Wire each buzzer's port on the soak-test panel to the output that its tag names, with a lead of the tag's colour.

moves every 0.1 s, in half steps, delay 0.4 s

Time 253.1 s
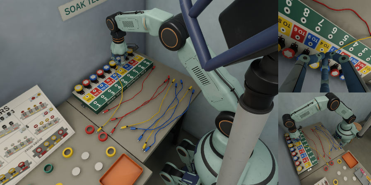C549 R469673446499600500437499423000t500493645i507505646m493505646e530588386

Rt500498501i503502501m499501500
Rt500487500i509505500m491505500
hold
Rt500486500i508504499m491504499
R500500500501500498500t500489501i510505501m490505500
Rm491505501
Ri506503501m493504501
Rt500499500i503501500m497501500
hold
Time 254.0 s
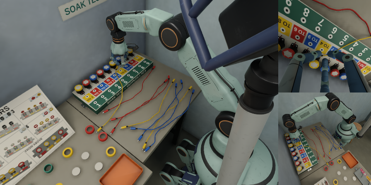C549 R469673446499600500437499423020t500480646i515510646m486509646e530588387

hold
hold
Rt500509500i492495500m507496500
hold
Rt500508500
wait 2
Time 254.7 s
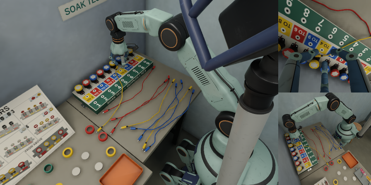C549 R469673446500600500437500423036t500473646i523513647m478513646e529588387

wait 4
R498502499500510500500
R494504498500520500500
R490506499498528499500
R488508498497532501500
R482512496499534502500
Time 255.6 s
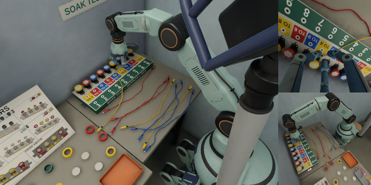C549 R469673446500600500437500423019t500483646i515509647m484509646e529588387

R479514495500534500500
R474516495500536500500
R474520495500536500500
R478522497500534500500
R482528496500534500500
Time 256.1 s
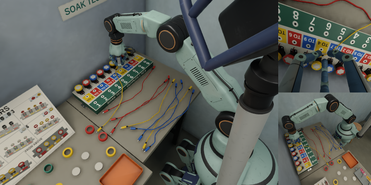C549 R466675446499600500419499442019t500483646i515508647m484509646e528590387

R488526498500530500500
R496526499500522500500
R500522500499512502500
R500518500
R500512500
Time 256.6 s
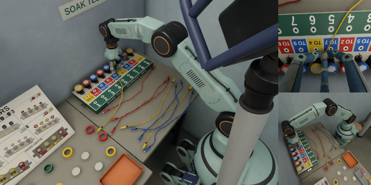C549 R460681445500600500404500472019t500483646i515508647m484509646e523597388

R500508500
R500504500
hold
hold
Rt500505500i496498500m504498500
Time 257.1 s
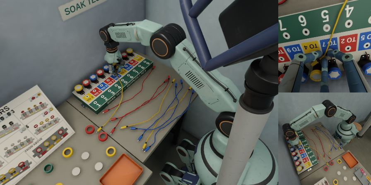C549 R460686444500600499402500482019t500483646i515508647m484509646e522599389

hold
Ri496498500m504498500
Rt500505500i496497500m504497500
R500502500i496498500m504497500
Rt500505500i496497500m504497500
Rt500505500i495497500m505497500
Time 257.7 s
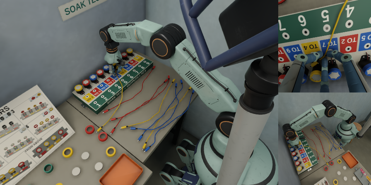C549 R460686444500600499402500482012t500487646i512507647m487508647e522599389

Rt500505500m505497500
Rt500506499i494497499m506497499
Rt500507499i493496499m507496499
R504506499501502498500t500503498i492496498m506497498
R510506497501504498500t500505497i495497497m505497497
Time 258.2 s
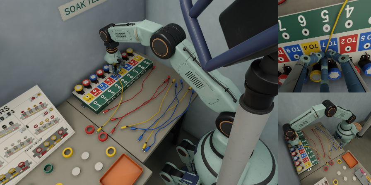C549 R460686444499600499402499482004t500491648i509505648m491505648e522598389

R516508495500506500500t500516492i482489488m519489488
R523508493498510499500t500526484i471482475m531482475
R528506493498510499500t500532478i464478465m537478465
R528504493500510500500
R528502493501512498500t500529478i466479466
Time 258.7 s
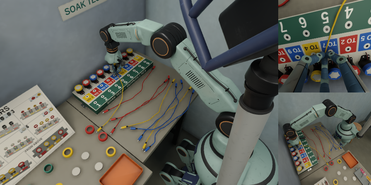C549 R461686444500600500401500484001t500493648i506505648m492505649e523597388

R525500496499510497500
R519492500498506499500
R512484502500504500500
R509478505
R506476506
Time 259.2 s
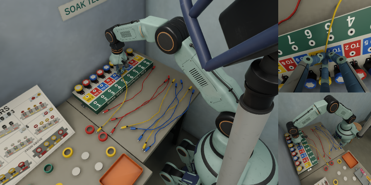C549 R468686442500600500400500494000t500495647i505504647m495504647e526591387

R504482506
R503490503
R501496503t500529479
hold
R500500500t500515491i479487485m521487485
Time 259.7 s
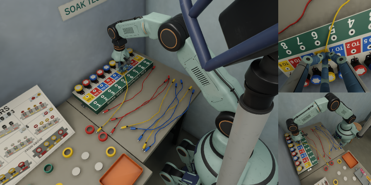C549 R470681443500600500400500496000t500496647i505504647m495504647e529588386

Ri480487485m520487485
hold
Rt500515491i481488486m519488486
Rt500511493i485490489m515490489
Rt500508495i490492493m510492493
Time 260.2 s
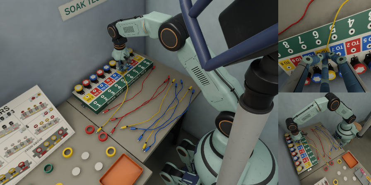C549 R471681443500600500400500496000t500495647i505504648m495504648e529588386

Rt500505496i494495495m506494495
Rt500503498i496496497m504496497
Rt500504497i495496496m505496496
Rt500494499i508504500m492504500
Rt500490498i509505500m491505500
Rt500488499i508505500m491505500
Rt500486500i508505499m492505499
Rt500491501i509505500m491505500
Ri507504500m493504500
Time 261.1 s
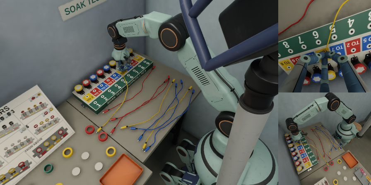C549 R471681443500600500400500496003t500490646i509504647m492505647e529588386

Rm496503500
hold
hold
hold
R499498510500506500500
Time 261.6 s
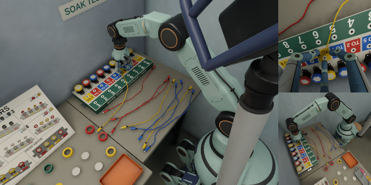C549 R471681443500600500400500496032t500475646i521512647m479512647e529588386

R499496521500512500500
R500496536500518500500
R500494544500524500500
R498494537500522500500
R498496525500516500500
R500498513
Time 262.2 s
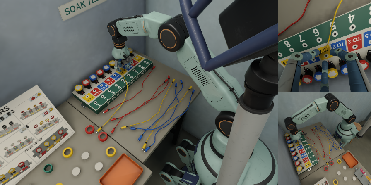C549 R471680446500600500400500502033t500475646i522512647m479513646e529589387

hold
hold
hold
hold
R500500500500496500500
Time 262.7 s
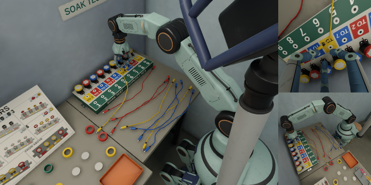C549 R470679454500600499401500517033t500475646i522512647m479513646e528595392

R500500500500488500500
R498500499500478500500
R498500499500470500500
R498498499501464498500
R498498499503462499500
R499500497502462501500
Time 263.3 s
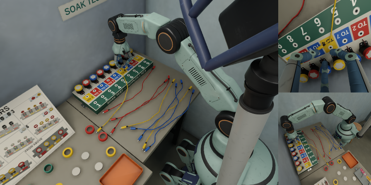C549 R470679454500600499401500511033t500475646i522512647m479513646e528595392

R501500498500462500500
R500498500501462498500
R500498500501462498500
R499498497501462498500
R499500497501462498500
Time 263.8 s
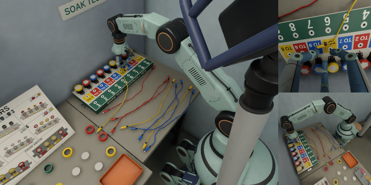C549 R470679453500600500403500476033t500475646i522512647m479513646e528595392

R498500499500462500500
R498500499502462501500
R500498500503462499500
R499498497501462498500
R499500497500464500500
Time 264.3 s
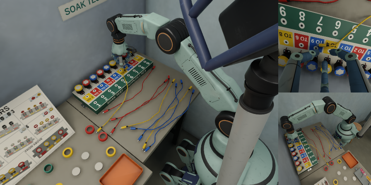C549 R470678453501600501418502443033t500475646i522512647m479513646e527595391

R499500497500466500500
R500498500501476498500
R500500500501484498500
R500500500500492500500
hold
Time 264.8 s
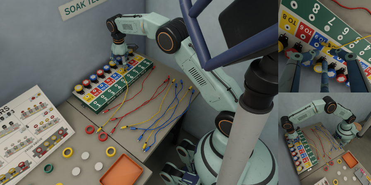C549 R469678453501600502443502418033t500475646i522512647m479513646e528594391

R500500500
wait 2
R510504497500502500500
R519510494500504500500
R523518495500504500500
R520524496500504500500
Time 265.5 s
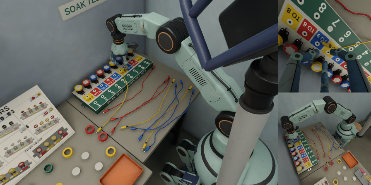C549 R469678453501600502452503412033t500475646i522512647m479513646e528594390

R511522499
R503518499
R500510500
hold
R500500500
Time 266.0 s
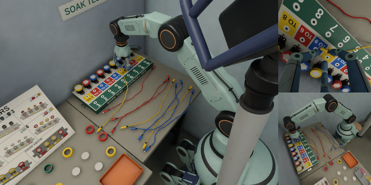C549 R474682452501600502449502414033t500475646i522512647m479513646e530591390

hold
hold
hold
Ri499500500m501499500
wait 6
Rm501500500
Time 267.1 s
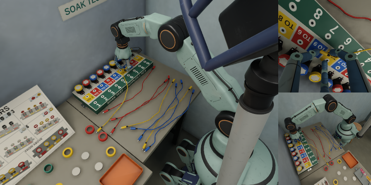C549 R474684452501600502449503414032t500475646i521512647m480512646e529592390

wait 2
R500508500i492495501m507495501
R500514500m507495501
R500512500i491495500m508495500
Ri494496499
Rt500501500i496498499
Rt500502500i495497498
Rt500503500i494497497m503499499
Rt500504500i492496496m505498499
Ri492496496m507497499
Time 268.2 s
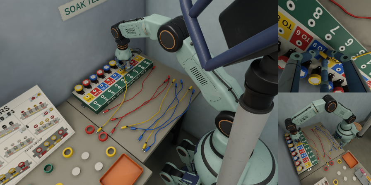C549 R474686452501600502449503414020t500475647i513507648m488507647e529592390

Rt500504499i491495496m508497498
Rt500505498i491495495m509497496
hold
hold
hold
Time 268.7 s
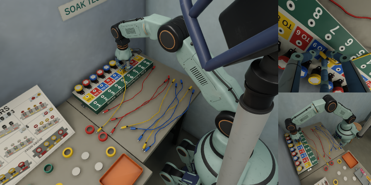C549 R474686452501600502449503414018t500475647i511506647m488506648e529592390

hold
hold
hold
R500502500506500496500
R499500497511500493500
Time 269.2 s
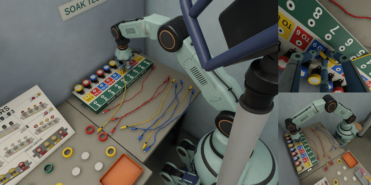C549 R474686452501600502449503414017t500475647i510506647m489506648e529592390

R497498497519500488500
R497498497527500484500
R498498495532500481500
R496498494534500482500
R496496494534500480500
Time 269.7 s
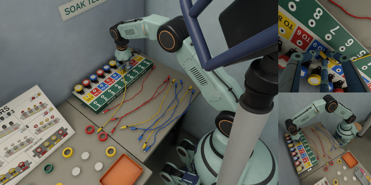C549 R474686451504600506449508414017t500475647i510506647m489506647e528592389

R496498494534500480500
R496500494534502480500
R498500495534502480500
R498500495534500480500
R496502494534500480500
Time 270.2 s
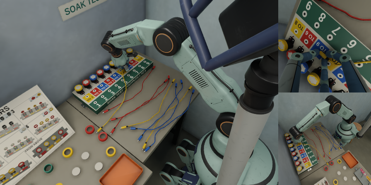C549 R474685451520592534454540421017t500475647i510506647m489506647e524590382

R496502494532500481500
R498502495529500483500
R499500497524500487500
R498500499516500491500
R498502499508500494500
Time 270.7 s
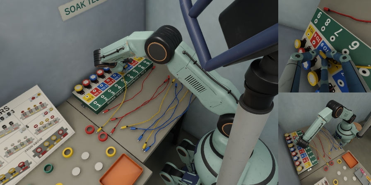C549 R473684451536571560464570439016t500475647i510506647m489506647e516594376

hold
hold
hold
hold
hold
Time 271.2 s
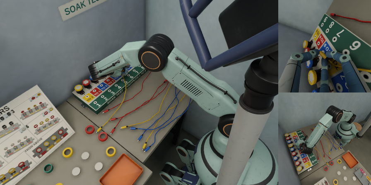C549 R473684450543555572472584453016t500475647i510506647m489506647e511600374

hold
Rt500512500i499500500m501500499
Rm502500498
Rt500512500i499500500m503500497
Ri497498499m504499496
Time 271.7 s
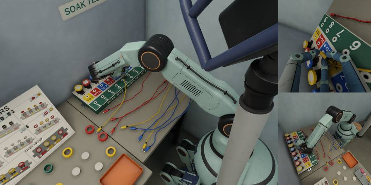C549 R473684450543554572472584453016t500475647i510506647m489506647e511600374

Rt500504500i496497498m505498496
Ri494496496m506497497
Rt500503499i493495495m506496498
hold
hold
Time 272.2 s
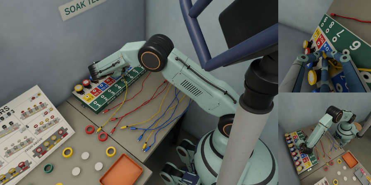C549 R473684450543554572472584453011t500485648i512507648m489507646e511600374

Ri498501501m501500502
Ri497502501m501501502
Ri496502501
Rt500509496i491495495m510495495
R500498500t500519490i479487485m523487484
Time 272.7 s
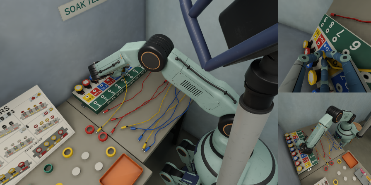C549 R473684450543554572472584453010t500486649i511505646m489505646e511600374

Rt500527482i469481472m533481471
R500494500t500528481i466481470m534481469
R500488500m533482470
R500480500t500525482m533482471
R502476501
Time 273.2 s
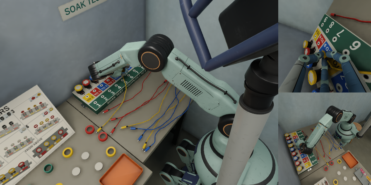C549 R473684450543554572472584453006t500490647i510506647m489506647e511600374

R502474501
R500474500
R500474500
R501480498
R500488500
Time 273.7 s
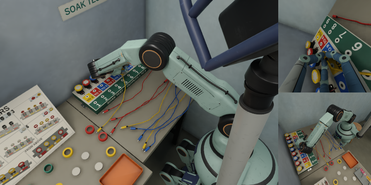C549 R473680450543555572472584453004t500492646i510506646m490505646e512598373

R500494500t500525483i466483470m534483471
R500498500
hold
hold
R499498502492500506500
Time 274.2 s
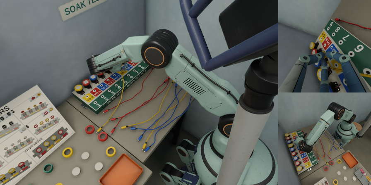C549 R473674450543554572472584453004t500492645i510506646m490505646e514595373

R499496504483500511500
R500494506476502515500
R500494506469502517500
R501492511468502521500
R500492513468502521500
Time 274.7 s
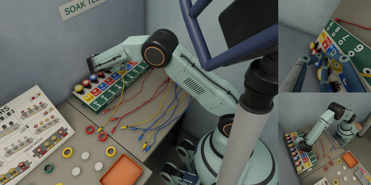C549 R473674450542557571471582451004t500493645i510506646m490506646e514594373

R498490512468502521500
R497490514468502519500
R497490514468502519500t500524483i466484470m534484471
R495492513468502521500
R493496508468502521500
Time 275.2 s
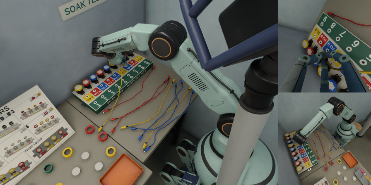C549 R473673452532580552458561433004t500493645i510506646m490506646e521589377

R490500503468502519500
R490502499468502519500
R492504497468502521500
R493506496468502521500
R494506494468502521500
